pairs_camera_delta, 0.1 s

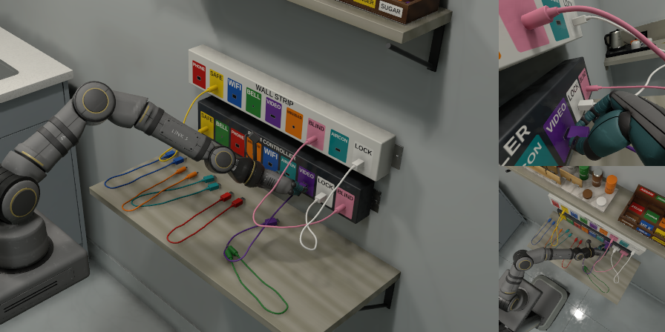R 122 48 1744, 62 12 78, 65 48 -59, 4, tips 10 30 104, 13 54 105, 6 38 53. Base. Camera 1139, 3 -83 -55

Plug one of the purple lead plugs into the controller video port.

position x=+4 y=-3 z=+6 rotation rx=+0.6 ry=-0.2 rz=+0.3 grip=-4 thumb thumb_x=+9 thumb_y=+32 thumb_z=-17 index index_x=+7 index_y=-34 index_z=-18 middle middle_x=+0 middle_y=+0 middle_z=+0 | base forward=+0 left=+0 turn_left=+0.0
